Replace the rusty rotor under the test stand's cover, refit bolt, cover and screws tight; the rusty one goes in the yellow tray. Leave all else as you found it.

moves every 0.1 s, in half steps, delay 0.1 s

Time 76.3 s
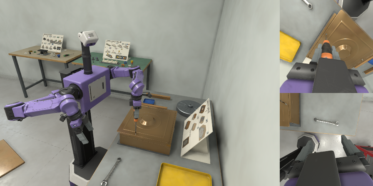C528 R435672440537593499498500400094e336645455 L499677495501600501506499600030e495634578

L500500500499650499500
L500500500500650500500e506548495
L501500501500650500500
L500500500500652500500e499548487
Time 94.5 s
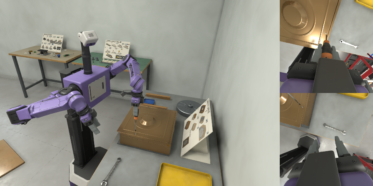C528 R448669453544590509520500402055e344647449 L498671495499600496481495402030e483610580

R613466632509440481500 L513464594434526520500
R612464634509440481500 L513466615424530524500
R610466632511440482500e650516463 L512472619424530526500
R609466631514442482500e658520474 L509478608429528527500
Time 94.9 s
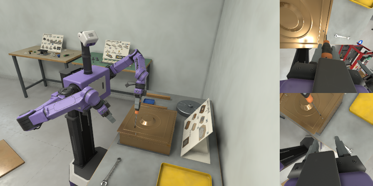C528 R465664473546584527550501413055e364649440 L500666507488593466472464411030e496608609

R609466628515442484500e665522490 L506482581445522523500
R606468625516442482500e661520504 L503486554460516518500
R597470617516446485500e655516518 L502492528475510512500
R585474604515452486500e635514526
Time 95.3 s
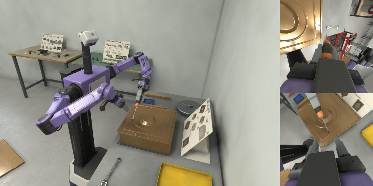C528 R482658494541578547575501434055e389651437 L501663522471575440468433432030e502622637

R566478581512464489500e606510527
R547484557509474492500e577510525
R528490534e543504515
R512494516503492497500e521502508
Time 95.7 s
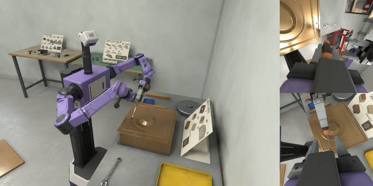C528 R494655509532572562589500454055e410653442 L502662523468570437469429437030e503625641

hold
R501498501
hold
hold
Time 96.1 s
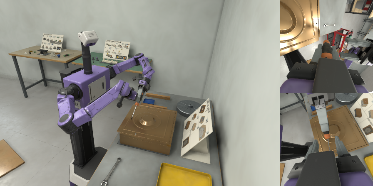C528 R495654510531571563590500456055e411653442 L501662523468570437469429437030e503625641

R503504503
R505510509
R508520517
R512528525
R517538533
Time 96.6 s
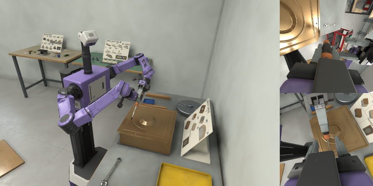C528 R496655511531571563590500456055e411654443 L501662523468570437469429437030e503625641

R521546538
R520546539
R518542535501502499500e518526511
R513534529
